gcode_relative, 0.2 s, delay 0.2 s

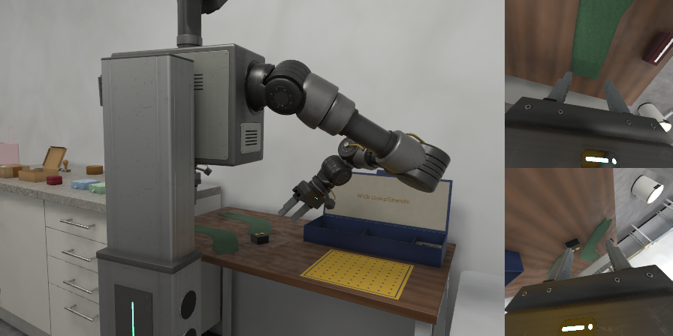R 326 -187 130, -12 68 -73, -86 29 41, 60. L 438 265 100, 1 0 -100, -100 7 -1, 60. Base. Camera -773 -544 420, 91 40 -12, 41 -91 2

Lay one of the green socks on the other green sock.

T1 G91 G1 X-14.3 Y53.2 Z3.1 A0.9 B-9.0 C16.2 S60.3
